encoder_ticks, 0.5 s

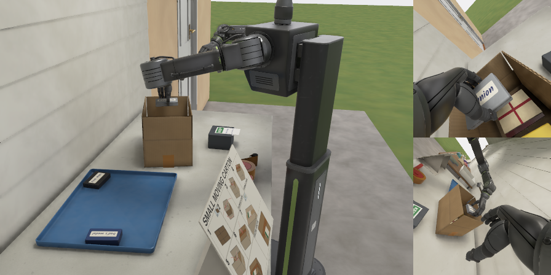R joints 85 56 -89 74 -35 70 87, 558 -234 353, 14 35 -93, -11 94 33, 70, tips 13 -2 104, 17 80 105, 4 81 105, -10 82 102, -23 82 89. L joints 73 39 -88 96 68 -47 14, 551 68 231, -1 0 -100, -67 74 1, 60, tips 12 -2 104, 18 -75 105, 4 -75 105, -11 -75 102, -24 -72 91. Torso joints 825. Base. Camera -535 1272 746, 54 -75 -40, -81 -59 1
3018,2681,1035,2890,1645,2843,3038,70,13,-2,104,17,80,105,4,81,105,-10,82,102,-23,82,89,2881,2489,1048,3143,2826,1512,2202,60,12,-2,104,18,-75,105,4,-75,105,-11,-75,102,-24,-72,91,825,0,0,2048

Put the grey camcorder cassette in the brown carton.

3017,2681,1035,2890,1646,2842,3038,70,12,-2,104,17,80,105,4,80,105,-11,82,102,-23,82,89,2736,2411,1013,2965,2752,1668,2140,45,13,-43,96,18,-53,103,4,-63,103,-10,-68,102,-23,-71,91,825,0,0,2048
